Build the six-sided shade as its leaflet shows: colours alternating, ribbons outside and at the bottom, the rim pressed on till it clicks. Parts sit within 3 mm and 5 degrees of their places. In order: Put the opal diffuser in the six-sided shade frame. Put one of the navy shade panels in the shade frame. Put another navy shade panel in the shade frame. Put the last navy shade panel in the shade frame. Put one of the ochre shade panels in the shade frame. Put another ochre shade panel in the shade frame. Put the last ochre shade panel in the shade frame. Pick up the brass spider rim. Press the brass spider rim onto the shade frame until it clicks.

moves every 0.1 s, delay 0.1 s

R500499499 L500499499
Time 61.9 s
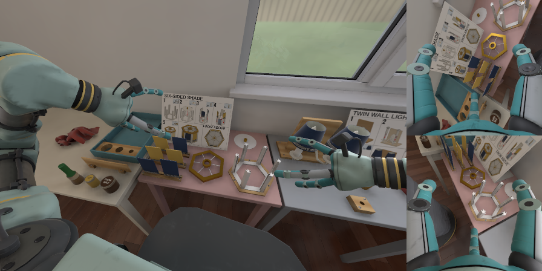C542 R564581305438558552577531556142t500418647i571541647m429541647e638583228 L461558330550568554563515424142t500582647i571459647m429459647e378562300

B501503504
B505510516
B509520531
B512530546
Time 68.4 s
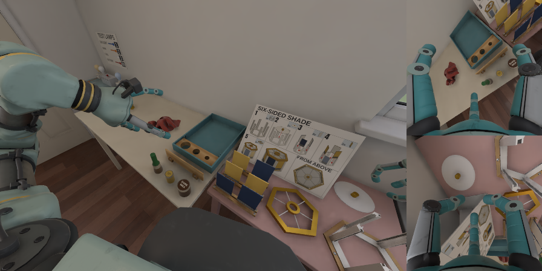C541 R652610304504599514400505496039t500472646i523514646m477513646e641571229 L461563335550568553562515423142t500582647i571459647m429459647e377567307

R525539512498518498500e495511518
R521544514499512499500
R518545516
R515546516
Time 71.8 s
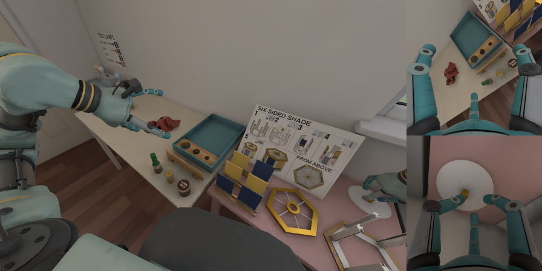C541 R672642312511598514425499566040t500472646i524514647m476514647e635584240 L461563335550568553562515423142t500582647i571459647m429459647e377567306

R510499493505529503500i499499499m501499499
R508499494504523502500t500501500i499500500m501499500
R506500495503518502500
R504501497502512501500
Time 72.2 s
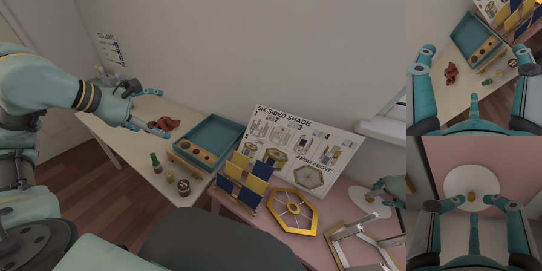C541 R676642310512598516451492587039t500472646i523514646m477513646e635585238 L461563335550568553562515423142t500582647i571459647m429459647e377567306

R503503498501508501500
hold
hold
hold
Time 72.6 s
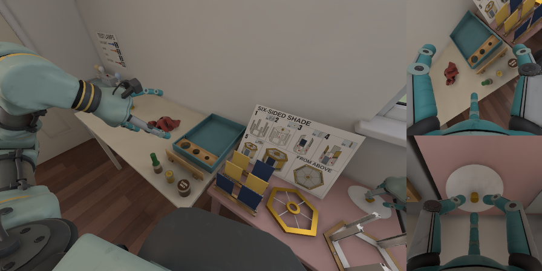C541 R677643310513598516461490591038t500473646i523514647m477513647e635586238 L461563335550568553562515423142t500582647i571459647m429459647e377567306

hold
R500505500i499499500m501500500
R501512502t500505498i493496497m507496497
R502517503t500502500i499499500m501499500
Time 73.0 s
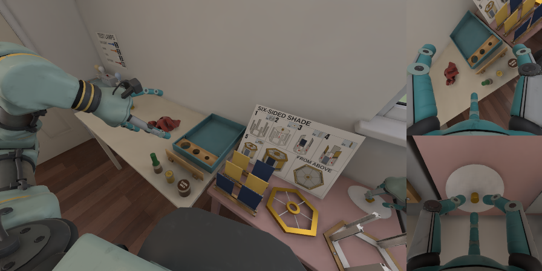C541 R677644310513598516461490592037t500473646i523513647m477513647e635586239 L461563335550568553562515423142t500582647i571459647m429459647e377567306

R502518503t500506498i492495497m508495497
R502515502t500500501i500499501m500500501
R501511501t500502501i498498501m502499501
Rt500501502i499499502m501500502
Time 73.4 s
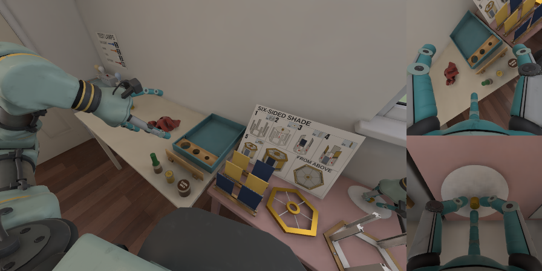C541 R678650311512598516461490592026t500477646i518510645m482510645e633588241 L461563335550568553562515423142t500582647i571459647m429459647e377567306

Rt500504501i497498501m503498501
Rt500505500i496498500m504498500
Rt500506500i495497500m505497500
Rt500506500i497499500m503499500
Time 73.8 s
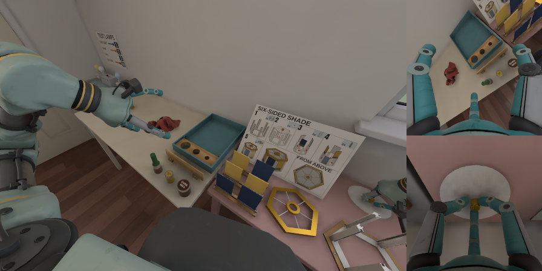C541 R678651311513598516461490592020t500482647i515509647m484509647e633589242 L461563335550568553562515423142t500582647i571459647m429459647e377567306

Rt500505500i499500500m501500500
Rt500506497i491495495m509495495
Rt500518489i475486483m525486483
R499498499t500528480i463479468m537479468
R499490498t500531478i461478463m540478463
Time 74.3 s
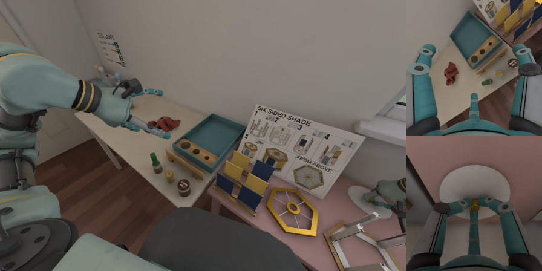C541 R678651311513598516461490592014t500486646i514508647m486508647e633589242 L461563335550568553562515423142t500582647i571459647m429459647e377567306

R498480497t500530479
R496465495t500529479
R495451493m538478464
R493438491
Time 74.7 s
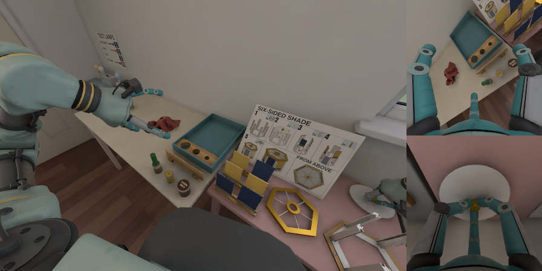C541 R678645310513598516461490592012t500488645i513507646m487507646e635586239 L461563335550568553562515423142t500582647i571459647m429459647e377567306

R491431489
R487428485
R481429479
R472437469
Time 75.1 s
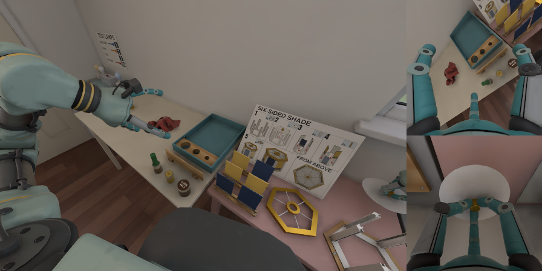C541 R676627308513598517461490592012t500488645i513507646m487507646e638578235 L460563335550568553562515423142t500582647i571459647m429459647e377567306

R462446460
R452462451
R445476445
R441488442
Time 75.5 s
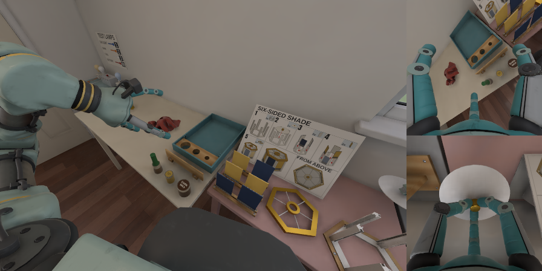C541 R666610297513598517461490592012t500488645i513507646m487507646e641570221 L461563335550568553562515423142t500582647i571459647m429459647e377567306

R440495440i461478463m539479464
R440498441
R441499443
R447502449
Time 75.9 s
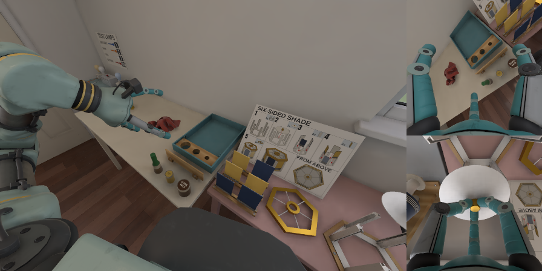C541 R646607278514598517461490592012t500488645i513507646m487507646e640560196 L461563335550568553562515423142t500582647i571459647m429459647e377567307

R456506458
R469513471
R482519483
R491519492
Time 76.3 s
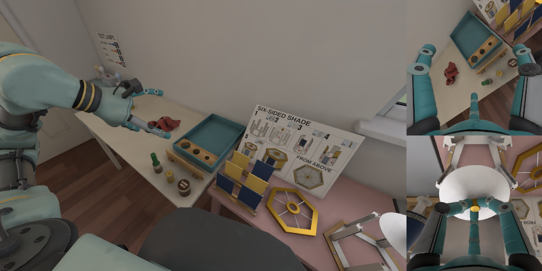C541 R634604269514598517461490591012t500488645i513507646m487507646e639548190 L461558337550568554562515423142t500582647i571459647m429459647e377562308

R496516496
R498511498
R499508499
R499506499
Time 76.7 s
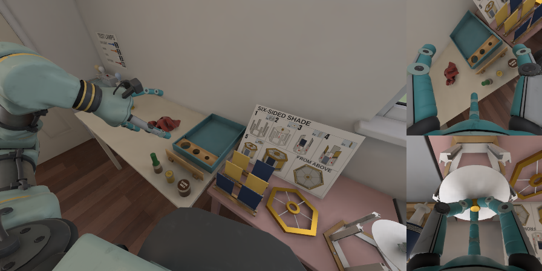C541 R632610267513598516461490591012t500488645i513507646m487507646e638547188 L461558337550568553562515423142t500582647i571459647m429459647e377562308

R500504499t500528480i460479463m539479464
R500503499
hold
hold
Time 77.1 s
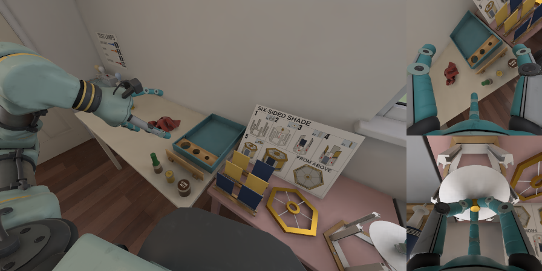C541 R632612267512598516461490591012t500488645i513508646m487507646e638547188 L461558337550568554562515423142t500582647i571459647m429459647e377562308

hold
hold
R499507499
R499516500
R499531500
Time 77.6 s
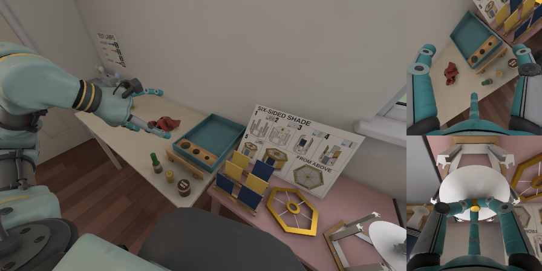C541 R632612267512598516461490591012t500488645i513508646m487507646e638547188 L461558337550568554562515423142t500582647i571459647m429459647e377562308

R500541501
R500550500
R500554499
R499551499
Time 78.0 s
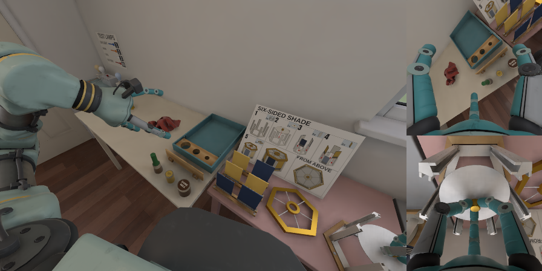C541 R632624267512598516461490591012t500488645i513508646m487507646e639550191 L461558337550568554562515423142t500582647i571459647m429459647e377562308

R499544498
R499533499m540480464
R499524498
R499516499
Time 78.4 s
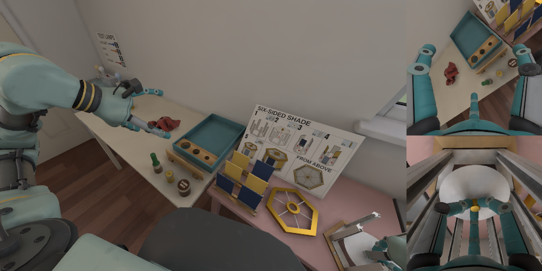C541 R632640267512598516461490591012t500488645i513508646m487508646e640556194 L461558337550568553562515423142t500582647i571459647m429459647e377562308

R500511499
hold
hold
R499500499
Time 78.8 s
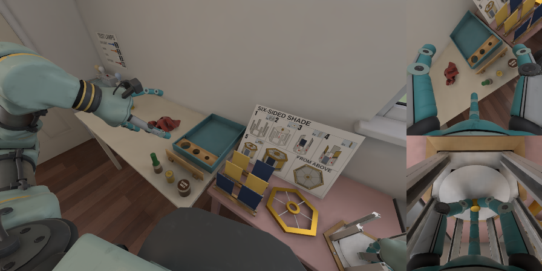C541 R632644267512598516461490591012t500488645i513508646m487508646e640558195 L461558337550568554562515423142t500582647i571459647m429459647e377562308

hold
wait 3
Rt500515492i476488485m523489485
R500498500t500501500i499500500m501500500
Rt500499500i501501500m499501500
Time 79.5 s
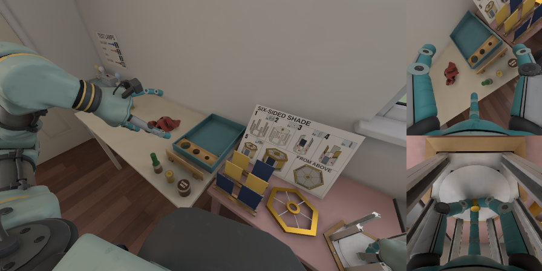C541 R632644267512598516461490591013t500488645i513508646m487508646e640558195 L461558337550568554562515423142t500582647i571459647m429459647e377562308

Rt500498500i502501500m498501500
Rt500497499i502501499m498501499
R499498499t500492499i506503499m494503499
Rt500491501i506504500m494503500
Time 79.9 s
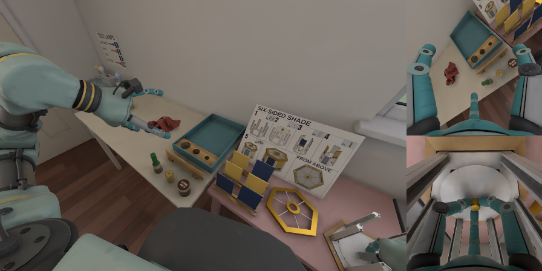C541 R632644267512598516461490591019t500485646i516510647m484510647e640558195 L461558337550568554562515423142t500582647i571459647m429459647e377562308

Rt500493501i505503500
R500497499t500496501
R500490499m498501500
R500480499
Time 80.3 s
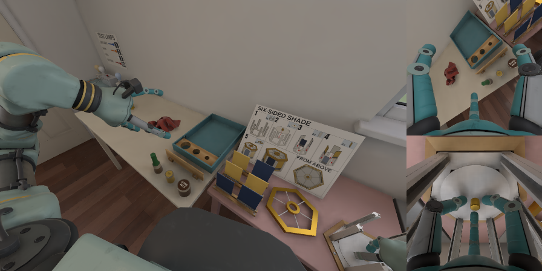C541 R632644267512598516461490591034t500476646i522513646m479512647e640557195 L461558337550568554562515423142t500582647i571459647m429459647e377562308

R499466499t500499500
R499452499
R499440500
R499433499
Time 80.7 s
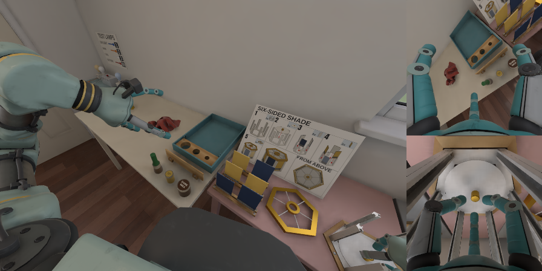C541 R632636267512598516461490591036t500474646i522513646m477513646e640554193 L461558337550568554562515423142t500582647i571459647m429459647e377562308

R499429500500499500500e497488489
R496429502500497500500
R485439514497488499500
R473453527495477498500
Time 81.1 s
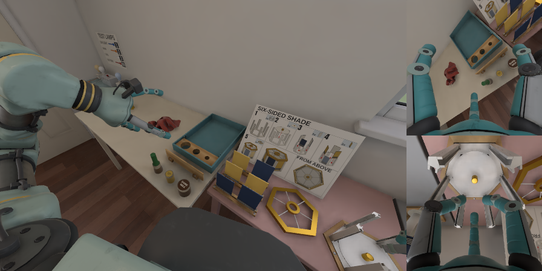C541 R632614268513598517460490591036t500474646i522513646m477513646e639549189 L461558337550568554562515423142t500582647i571459647m429459647e377562308

R462472541493466498500
R455485549492460498500
R450493554491456498500
R448496555491455498500
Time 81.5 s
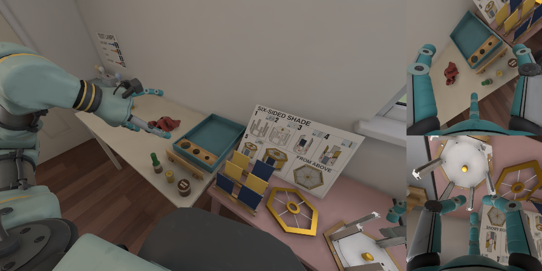C541 R621603280509599514431497572036t500474646i522513646m477513646e643563214 L461558337550568554562515423142t500582647i571459647m429459647e377562308

R447497555492454498500e491507593
R448498555493454498500e487495585
R449498554493454499500e481490582
R449498554494454500500
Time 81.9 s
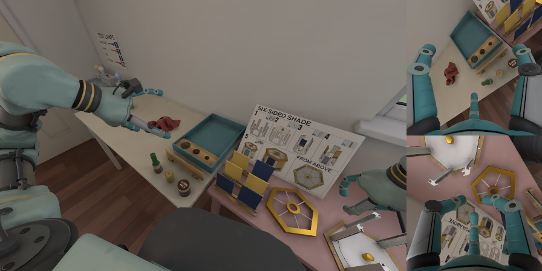C541 R606607293506599509407502537036t500474646i522513646m477513646e640569232 L461563335550568553562515423142t500582647i571459647m429459647e377567306

R449498554494453500500
R449499555495453501500
R449498555495453502500
R449499554495454503500
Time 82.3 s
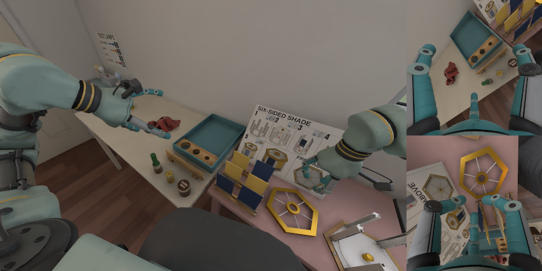C541 R590607310503600504401503487036t500474646i522513646m477513646e633566256 L461563335550568553562515423142t500582647i571459647m429459647e377567306

R450498553496455503500
R452500551497457503500
R458509544498462503500
R467518534499470503500t500504500i497498500m503498500
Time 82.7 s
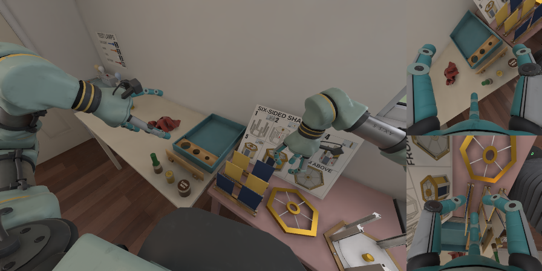C541 R575607327499600498419498441036t500474646i522513646m477513646e620562275 L461563335550568553562515423142t500582647i571459647m429459647e377567306

R479525521500480502500i496498500m504498500
R488527510500489502500t500502500i499499500m502499500
R495523503t500508497i490494496m510494496
R498517500t500501500i499499500m502499500
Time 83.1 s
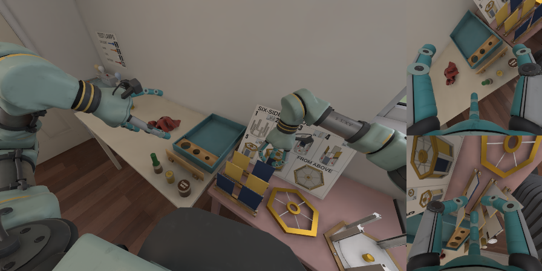C541 R566614336498600496438495422030t500478646i520512646m480512647e612564283 L461563335550568553562515423142t500582647i571459647m429459647e377567306

R500510499t500507497i491495496m509495496
Rt500497502i503502502m497501502
Rm497502502
Rt500496502
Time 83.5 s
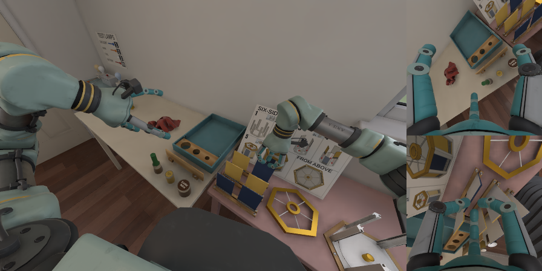C541 R566619336497600496439495421019t500481646i515509645m485508645e611567284 L461563335550568553562515423142t500582647i571459647m429459647e377567306

hold
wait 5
R501505498t500501500i499499500m500499500
R500511498i500499500m501499500
R500516498t500505498i494497497m506496497
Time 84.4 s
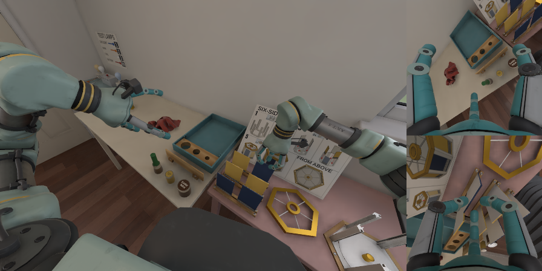C541 R566619336497600496439495421026t500479647i518510647m482510647e611567283 L461563335550568553562515423142t500582647i571459647m429459647e377567306

R500517499t500503500i497499500m503498500
R500515499t500504501i497498501m504498501
R500511499t500503501m502499501
Rt500505500i497498500m504498500
